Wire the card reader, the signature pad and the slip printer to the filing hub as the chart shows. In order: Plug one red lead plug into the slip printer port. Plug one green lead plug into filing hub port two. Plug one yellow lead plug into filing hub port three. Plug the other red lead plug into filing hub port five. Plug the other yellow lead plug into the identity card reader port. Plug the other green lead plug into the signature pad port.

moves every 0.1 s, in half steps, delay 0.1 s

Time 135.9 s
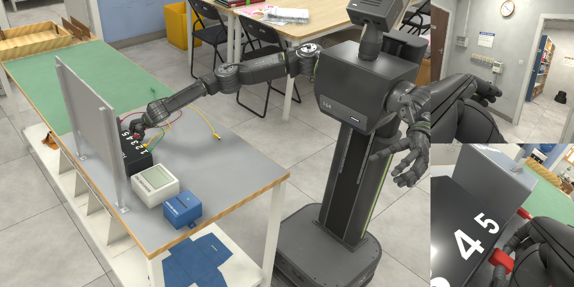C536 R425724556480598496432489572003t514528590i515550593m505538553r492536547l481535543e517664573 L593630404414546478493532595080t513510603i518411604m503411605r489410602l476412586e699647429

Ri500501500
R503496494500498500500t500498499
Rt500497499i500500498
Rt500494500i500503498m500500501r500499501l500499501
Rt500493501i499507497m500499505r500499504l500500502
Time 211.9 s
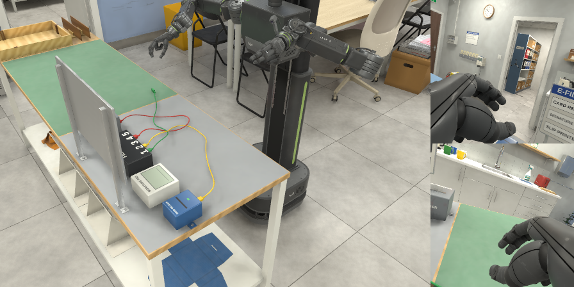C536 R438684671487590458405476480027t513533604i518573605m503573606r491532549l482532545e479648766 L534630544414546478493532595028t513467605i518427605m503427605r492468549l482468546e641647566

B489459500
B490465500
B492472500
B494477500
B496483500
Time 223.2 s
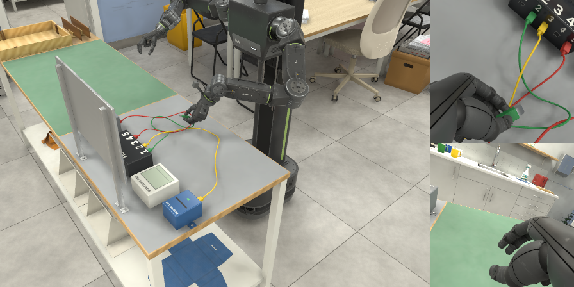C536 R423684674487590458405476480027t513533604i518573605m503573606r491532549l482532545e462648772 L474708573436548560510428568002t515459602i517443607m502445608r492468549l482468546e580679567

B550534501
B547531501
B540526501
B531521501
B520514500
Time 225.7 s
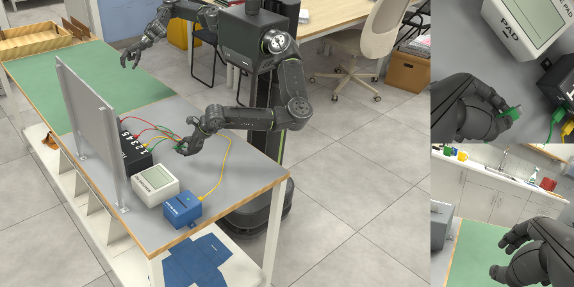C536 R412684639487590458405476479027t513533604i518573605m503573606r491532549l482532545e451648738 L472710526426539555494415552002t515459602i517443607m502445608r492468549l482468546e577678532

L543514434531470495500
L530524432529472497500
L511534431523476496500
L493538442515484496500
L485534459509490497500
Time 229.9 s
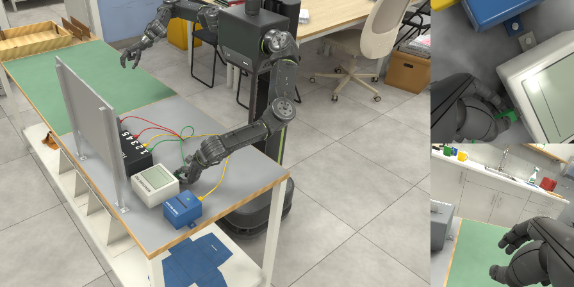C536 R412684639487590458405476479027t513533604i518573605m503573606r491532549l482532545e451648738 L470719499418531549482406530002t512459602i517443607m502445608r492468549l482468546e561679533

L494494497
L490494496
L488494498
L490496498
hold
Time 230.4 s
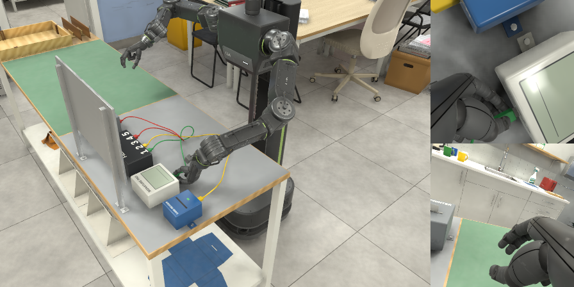C536 R412684639487590458405476479027t513533604i518573605m503573606r491532549l482532545e451648738 L470719498418531549482406530003t511459602i517442607m502445608r492468549l482468546e560679533

L496496499
L500496502t507489495m501510497
Lt509489495
Lt510489495m501511497
hold
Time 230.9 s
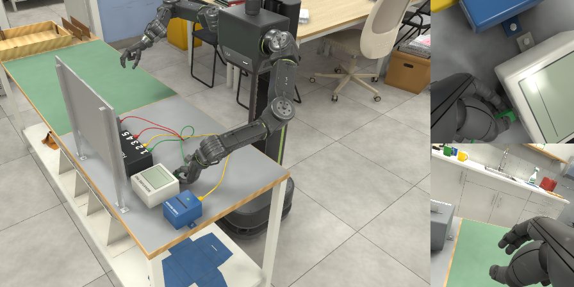C536 R412684639487590458405476479027t513533604i518573605m503573606r491532549l482532545e451648738 L469719499418531549482406530002t513459602i517442607m502445608r492468549l482468546e560679533

Lt506489495
Lt502489494i500509498m500507498
hold
Lt494512502i500496500m500491500
Lt492519503i500494500
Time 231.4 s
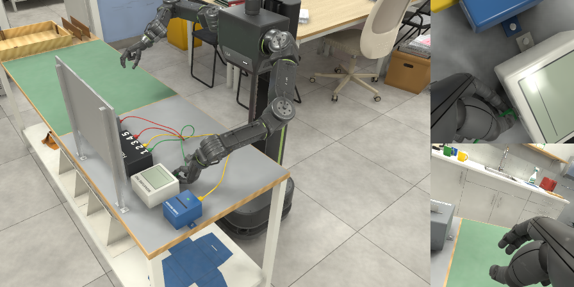C536 R412684639487590458405476479027t513533604i518573605m503573606r491532549l482532545e451648738 L469718499418531549482406531001t517460602i517443607m501448608r492468549l482468546e560679533

Lt490525503i501493500m502491499
Lt498508501m501496500
Lt503496500i500500499m501500500
Lt504490499i500502499m500501499
hold
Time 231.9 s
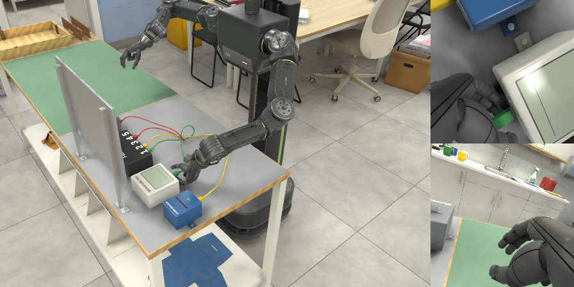C536 R412684639487590458405476479027t513533604i518573605m503573606r491532549l482532545e451648738 L469718498418531548483406531027t510477605i518436607m502439608r492468549l482468546e560679533

Lm501500498
Lm501499499
hold
hold
L507500507500496498500
L512502514501494494500
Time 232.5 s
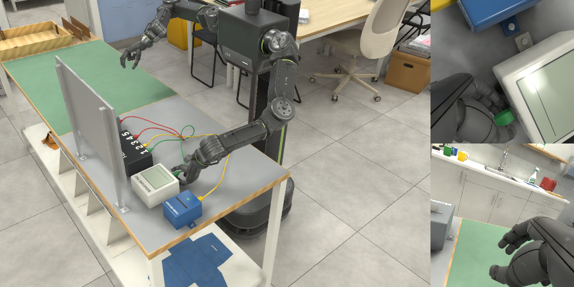C536 R412684639487590458405476479027t513533604i518573605m503573606r491532549l482532545e451648738 L469718498418531548483406530019t512471604i517438606m503439606r492468549l482468546e560679533

L515502519501492492500
L517502521503492492500
L512502516503494494500i500500499
hold
hold
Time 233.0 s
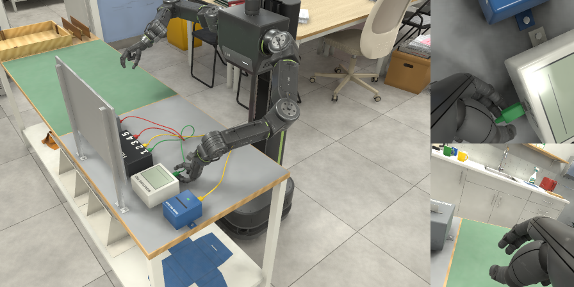C536 R412684639487590458405476479027t513533604i518573605m503573606r491532549l482532545e451648738 L471719502417534544477407528019t512471604i517438605m503439606r492468549l482468546e565680533

hold
hold
Lt503484495i500509500m500510500
hold
Li500508500m500510499
Lt502489495i500508499
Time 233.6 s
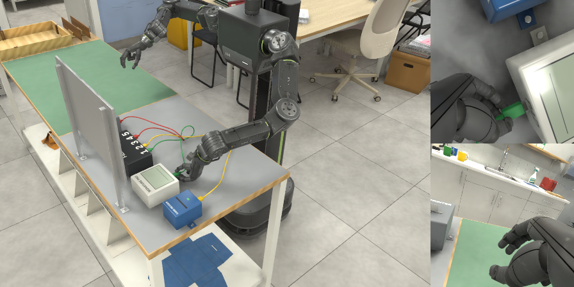C536 R412684639487590458405476479027t513533604i518573605m503573606r491532549l482532545e451648738 L471719502417534544476407528004t514461602i518443606m503447606r492468549l482468546e565680533

Lt503483492i500510499m500506499
Lt503478488i500510499m500509498
Lt504474484i500511498m500511497
Lt505472481m501513495
Lt505471477m501515493
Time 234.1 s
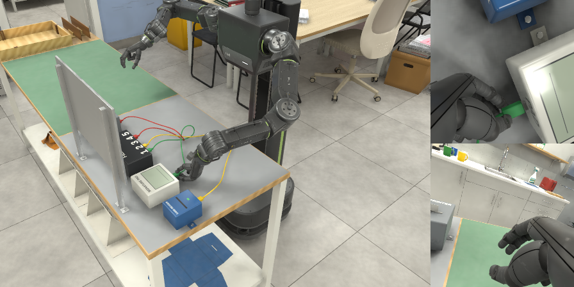C536 R412684639487590458405476479027t513533604i518573605m503573606r491532549l482532545e451648738 L471719502417534544476407528000t515458601i518442607m503449607r492468549l482468546e565679533

hold
L502500500
hold
hold
hold
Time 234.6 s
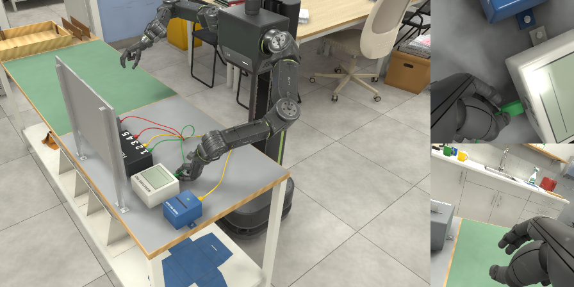C536 R412684639487590458405476479027t513533604i518573605m503573606r491532549l482532545e451648738 L471719502417534544477407528000t515455600i519440607m502449606r492468549l482468546e565679533

L500498502
L498496502
L494496499
L493496495
L489498492
L486498489
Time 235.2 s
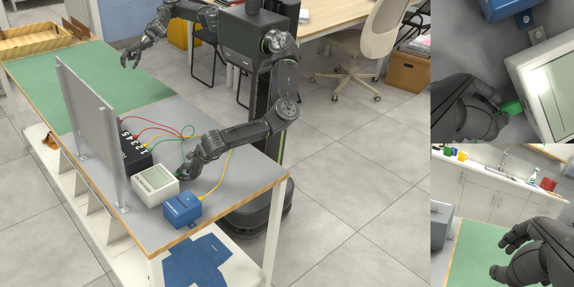C536 R412684639487590458405476479027t513533604i518573605m503573606r491532549l482532545e451648738 L471718502417534544476407528000t514454599i518440607m502450606r492468549l482468546e564679533

L482500489t502500500m502502499
L482500489t504503502m503503498
L483498491t507505503m503504497
Lt509502502m503505496
L489494492t508497499
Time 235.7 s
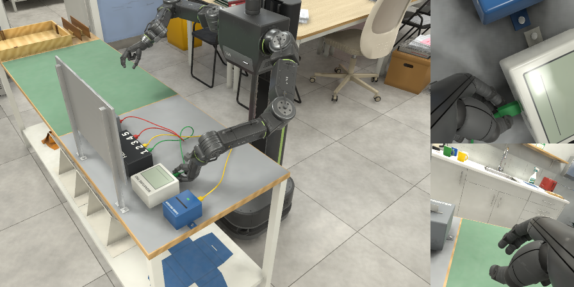C536 R412684639487590458405476479027t513533604i518573605m503573606r491532549l482532545e451648738 L469719501418535545475407527000t517461602i518443607m504453604r492468549l482468546e560679533

L491496492t503490496m502499500
L491498490
L491498490
L494496489t496490496m498495505
L496494487t494490496m497493505
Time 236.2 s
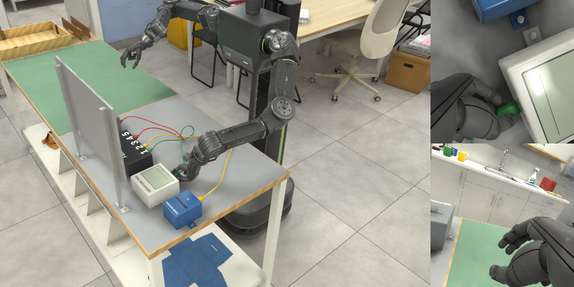C536 R412684639487590458405476480027t513533604i518573605m503573606r491532549l482532545e451648738 L469719501418535545476407527000t520461603i518444607m505455602r492468549l482468546e560679533

L494496489498500502500t491489495m497491505
L493496493t491489494m496488505e496490497
Lt492490494m498488504
Lt495491495m502488504
hold
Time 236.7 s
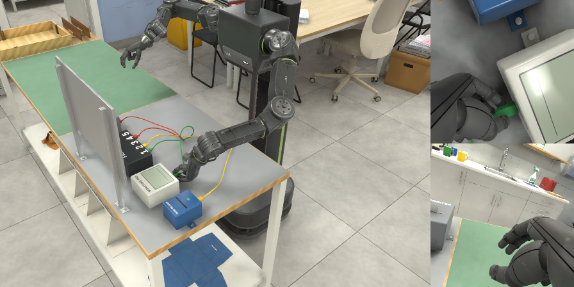C536 R412684639487590458405476480027t513533604i518573605m503573606r491532549l482532545e451648738 L468719500418535545476407527000t510457601i518441607m500448606r492468549l482468546e560678533

hold
Lt505495498m503505498
Lt508495498m503509496
L495494493t510495498m503509496
L495490491t510495498
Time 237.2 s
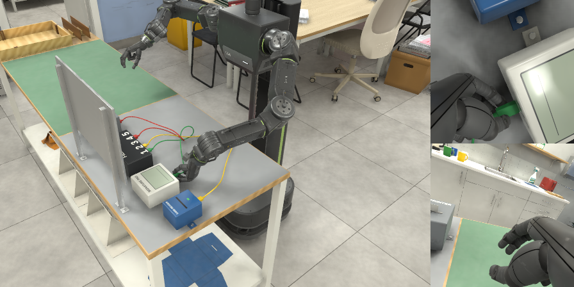C536 R412684639487590458405476479027t513533604i518573605m503573606r491532549l482532545e451648738 L469719501418535545475407527000t513458601i519441607m502450605r492468549l482468546e560678533

L493488491t509494497
hold
hold
hold
hold
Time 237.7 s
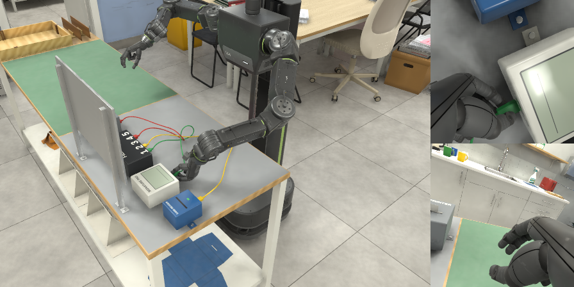C536 R412684639487590458405476479027t513533604i518573605m503573606r491532549l482532545e451648738 L469718501418535545475407527000t521458602i519442607m503453604r492468549l482468546e560678533

L496496489
L496500487
hold
hold
hold
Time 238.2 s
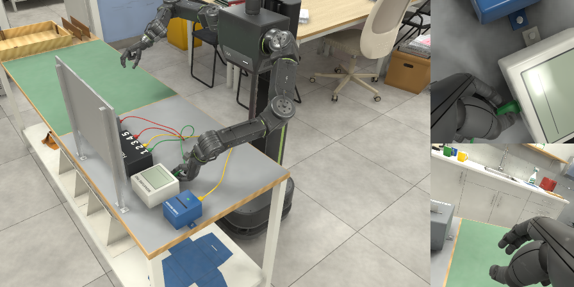C536 R412684640487590458405476480027t513533604i518573605m503573606r491532549l482532545e451648738 L469718501418535545476407527000t521459602i519443607m503454603r492468549l482468546e560678533

L497498491
L503498494
L506498499
L508496499
L508496499
Lt493491496
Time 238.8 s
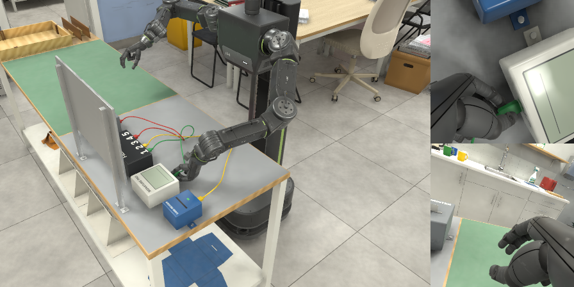C536 R411684639487590458405476480027t513533604i518573605m503573606r491532549l482532545e451648738 L469719501417535545476407528000t522459602i519443607m504454604r492468549l482468546e562678532

L506496499t489490496
hold
Lt491490495
Li499512497m500504498
hold
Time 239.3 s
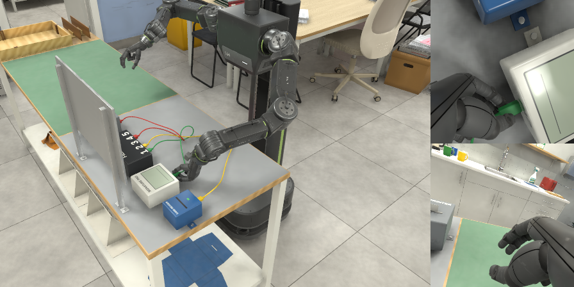C536 R412684639487590458405476479027t513533604i518573605m503573606r491532549l482532545e451648738 L470719501417534545476407528000t518459602i519443607m504453604r492468549l482468546e563678532

Lt486501499i501487500m501492499
Lt486502500i500484500
Lt489503501i499483500m502492499
Lt502503502i500489499m503492498
Lt509500501i500499500m503492498
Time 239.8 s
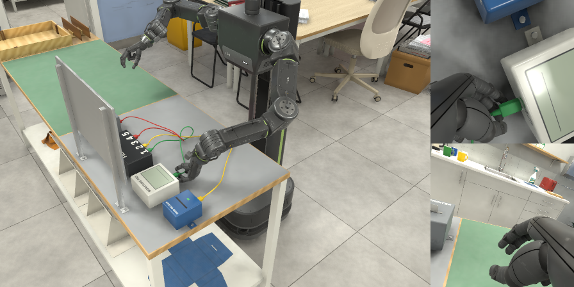C536 R412684639487590458405476480027t513533604i518573605m503573606r491532549l482532545e451648738 L470718501417534545476407528013t504462603i519426607m505446603r492468549l482468546e563678532

Lt511499500i501504500m502491499
Lm500488501
Lm498484503
Lt501501500i500501500m497484502
Lt499503501i499499499m498492502
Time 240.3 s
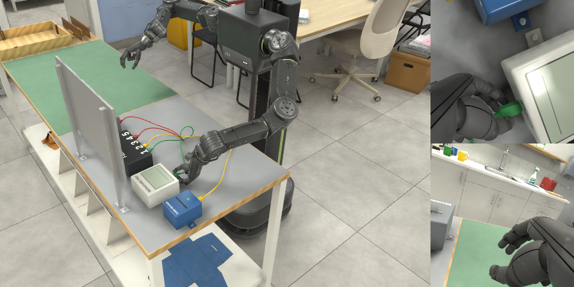C536 R412684639487590458405476479027t513533604i518573605m503573606r491532549l482532545e451648738 L470718501417535544476407528019t515461603i520429607m505429603r492468549l482468546e563678532

Lt498504501i498499499m499498502
Lm498500502
Lm498501502
Lm498502501
L504498501m500502500
L513498492m501501499
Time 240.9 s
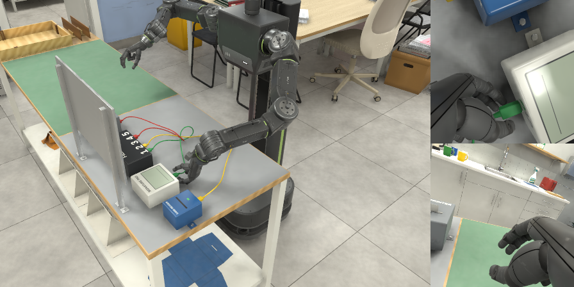C536 R412684639487590458405476479027t513533604i518573605m503573606r491532549l482532545e451648738 L470718501417535544476407528025t514465604i518428606m502427606r492468549l482468546e563678532

L525494482t500501500
L538478480t499501500i500499499m501499499
L543460483t499501500
L546442491t499501500m500499500e545468483
L543436497e548458482
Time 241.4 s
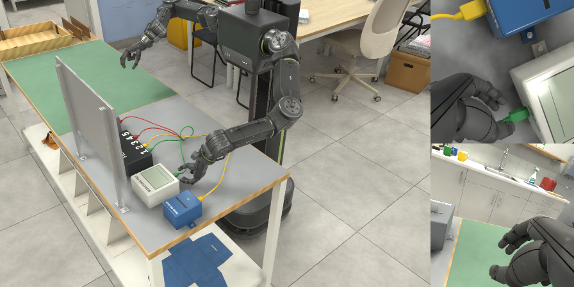C536 R412684639487590458405476479027t513533604i518573605m503573606r491532549l482532545e451648738 L476714498417535544476407528026t513466604i518427605m504427605r492468549l482468546e567677531

L536442502e541458483
L528454503e531464487
L518472503
L510486502
hold
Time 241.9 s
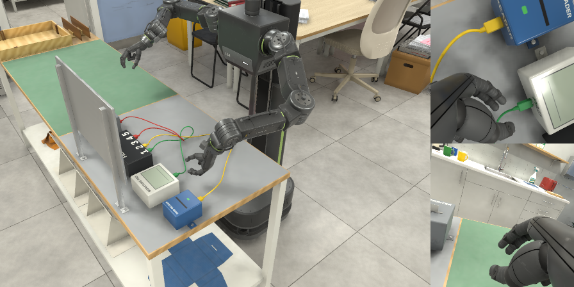C536 R412684639487590458405476479027t513533604i518573605m503573606r491532549l482532545e451648738 L482705498417535544476407528027t513467604i518427605m503427605r492468549l482468546e575669528

hold
hold
L492514499502498498500
L482530497
L472548495503496496500
L467556492503496494500
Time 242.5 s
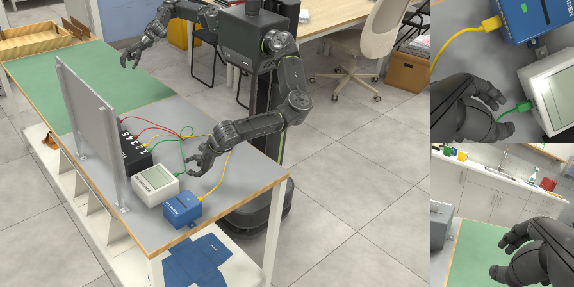C536 R412684639487590458405476479027t513533604i518573605m503573606r491532549l482532545e451648738 L480708497417535544475407527027t513467604i518427605m503427605r492468549l482468546e574670528

L466556494505496495500
L467548501505496495500
L472534510
L475518518
L478506525
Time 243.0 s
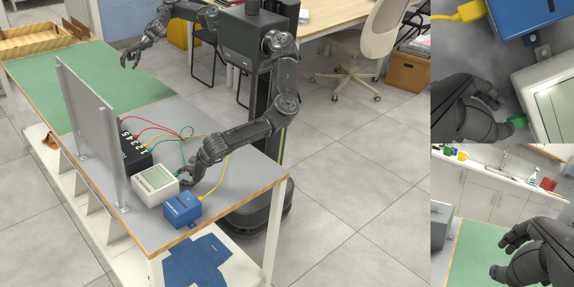C536 R412684639487590458405476479027t513533604i518573605m503573606r491532549l482532545e451648738 L473718497417536544472407523027t513467604i518427605m503427605r492468549l482468546e564674530

L482500525
L488498520
L494498511
hold
hold
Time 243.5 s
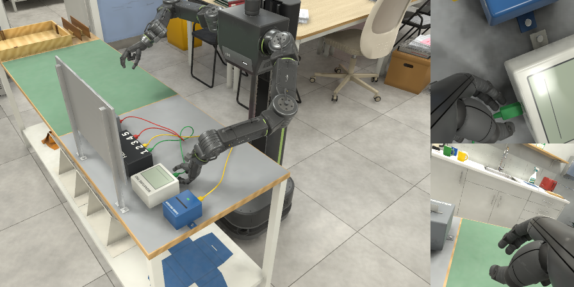C536 R412684639487590458405476479027t513533604i518573605m503573606r491532549l482532545e451648738 L470718500417536543471407524027t513467604i518427605m503427605r492468549l482468546e562675531

hold
Lt502491497i500507500m500506500
Lt503488495i500511501m500511501
Li500510501m499509502
Li500510500m500509501
Lt501495498i500511499m500511500
Lt501494497i500512499m500512499
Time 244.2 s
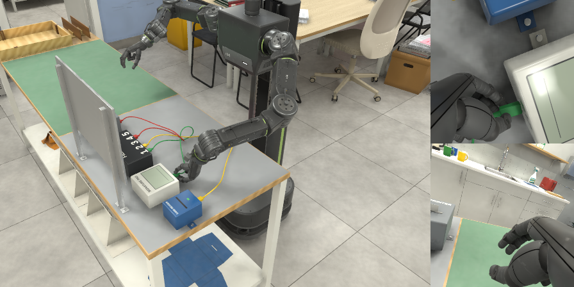C536 R412684639487590458405476479027t513533604i518573605m503573606r491532549l482532545e451648738 L470718501417536543471407523006t515457600i518438606m503437607r492468549l482468546e562675531

Lt501492496m500511498
Lt501490494i499512498m501512497
Lt501487493i499513498m501513496
Lt501485490m501513495
Lt501482489m501514494
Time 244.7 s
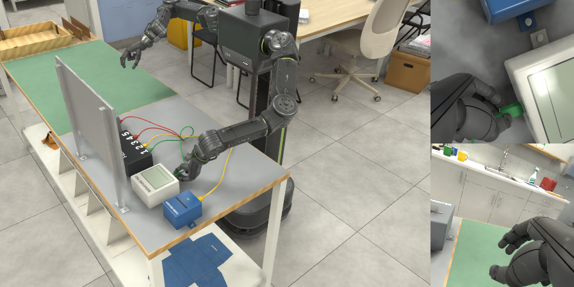C536 R412684639487590458405476479027t513533604i518573605m503573606r491532549l482532545e451648738 L470718501417536543471407523000t516457601i518442607m503448607r492468549l482468546e562675531

hold
hold
hold
hold
L500502502
L498504502
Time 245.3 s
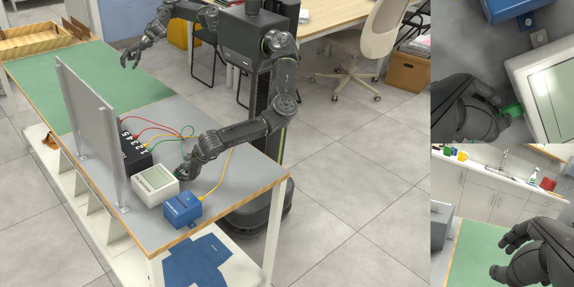C536 R412684639487590458405476479027t513533604i518573605m503573606r491532549l482532545e451648738 L470718501417536543471407523000t516457601i518442607m503450606r492468549l482468546e562675531

L496504499
L492502497
L490500496t500496498m501501499
L487500494t500493497m501502498
L487500492t500490495m502504497
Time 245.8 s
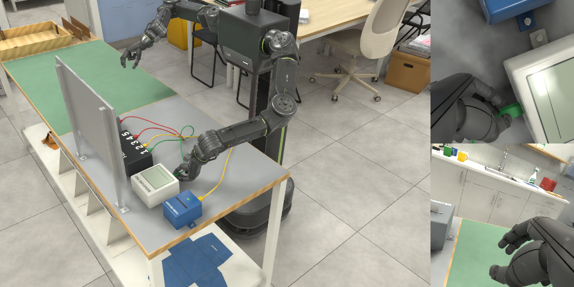C536 R412684639487590458405476479027t513533604i518573605m503573606r491532549l482532545e451648738 L470719501417536543471407523000t515458601i518442607m503449606r492468549l482468546e561675531

L486498489t501487494m502507496
Lt503485493m502510495
L488496490t504483491m502513494
L487498492
L485500491
L488502490
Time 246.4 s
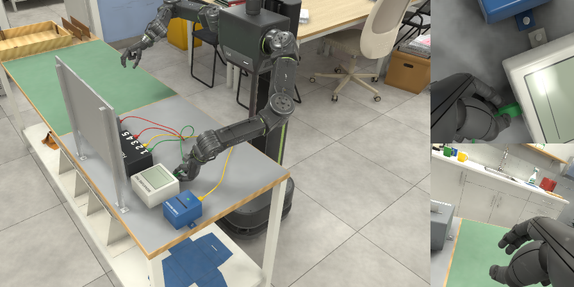C536 R412684640487590458405476479027t513533604i518573605m503573606r491532549l482532545e451648738 L469719501418537544471407523000t514456601i518442607m503447606r492468549l482468546e559675531

L488502488
L488502486
L490500486
L488500486
L488500488
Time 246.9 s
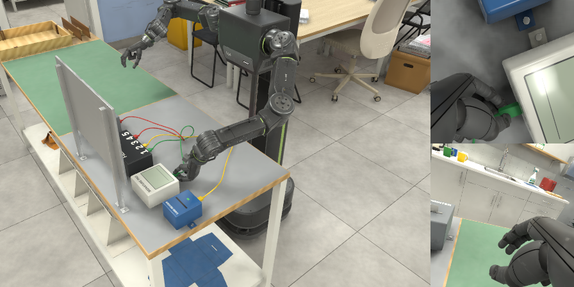C536 R412684640487590458405476480027t513533604i518573605m503573606r491532549l482532545e451648738 L469719501418537544471407523000t514457601i518442607m503447606r492468549l482468546e559675531

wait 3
L491500492
L496500497
L502500500
L506500503
L506500503
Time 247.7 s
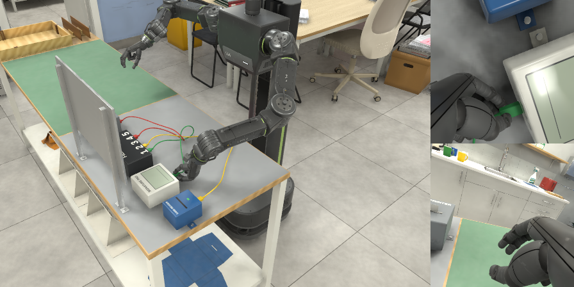C536 R412684639487590458405476480027t513533604i518573605m503573606r491532549l482532545e451648738 L469719501418537543471407523000t515457601i518442607m504448606r492468549l482468546e560675531

hold
hold
hold
Lt498495497m497506499
Lt497493495m498508498
Lt493511503i501486500m500490500
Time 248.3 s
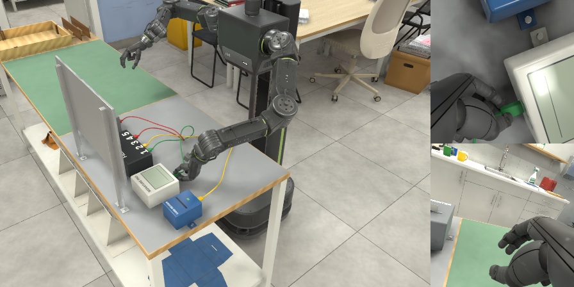C536 R412684639487590458405476480027t513533604i518573605m503573606r491532549l482532545e451648738 L470719501417536543472407524000t516457601i519442607m504448606r492468549l482468546e562675531

Lt492517505i501484500m504492499
Lt492523506i501483500m504492499
Lt499510503i500490499m505491499
Lt504496500i499498499m500489500
Lt505489498i499499499m498488500
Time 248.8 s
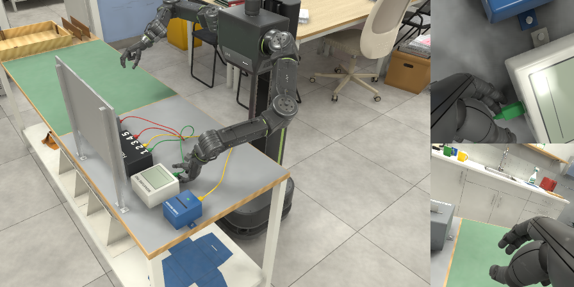C536 R412684639487590458405476479027t513533604i518573605m503573606r491532549l482532545e451648738 L470719501417536543471407523033t507479607i519425607m507439605r492468549l482468546e563675531

Li499501499m496491500
Li499502499
hold
Lm498497500
Lm498497500
Lm498496500
Lm499495500
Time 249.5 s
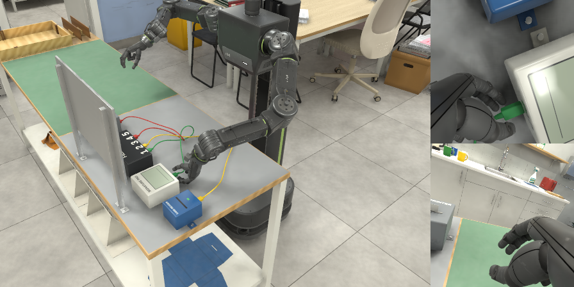C536 R412684639487590458405476479027t513533604i518573605m503573606r491532549l482532545e451648738 L470719501417536543471407524027t512467605i518427606m503427605r492468549l482468546e562675531

Lm500495500
L504500501m501495500
L514500490m502495500
L525496482m502495500
L538480478m502496500
L545462483e538476488
L546444489m499501500
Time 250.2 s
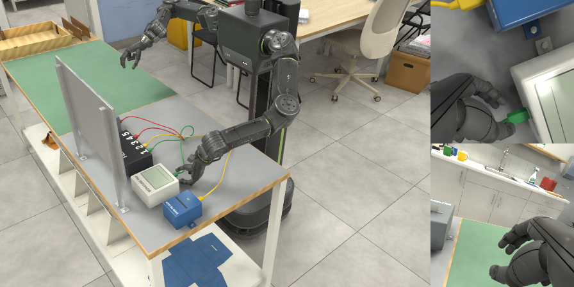C536 R412684639487590458405476479027t513533604i518573605m503573606r491532549l482532545e451648738 L474717498417536543471407523029t512467605i518427606m505423605r492468549l482468546e564675530

L545436497m499503500
L536442502m498503500
L528454503500500500500m499502500e530470491
L518470501e517474493
Lm500501500
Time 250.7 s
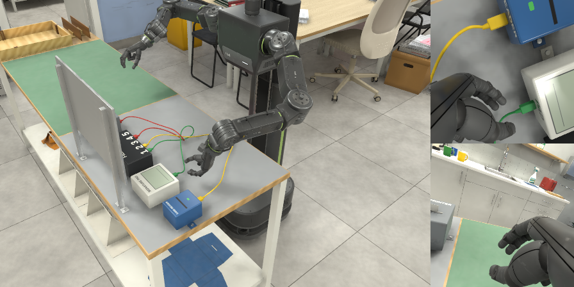C536 R412684639487590458405476479027t513533604i518573605m503573606r491532549l482532545e451648738 L481706498417537543471407524028t512467605i518427606m503426605r492468549l482468546e573669528

hold
L502498502
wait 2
L512490510t500520500i500507500m500508500r500499528l501502522
L525478520t500525500i500502500m500502500r497465552l498484542
L543464532t500526499i500496500m500496500r497460547l494460543
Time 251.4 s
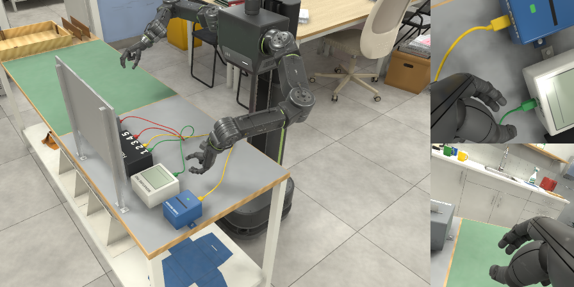C536 R412684639487590458405476479027t513533604i518573605m503573606r491532549l482532545e451648738 L483704498417536543471407524033t512476605i518431606m503430605r492471565l483472557e575666528

L556452544r498463523l494458525
L566444552r501484503l497472505
L572438555r500490501l500488498
L570440554l500493498
L565444549
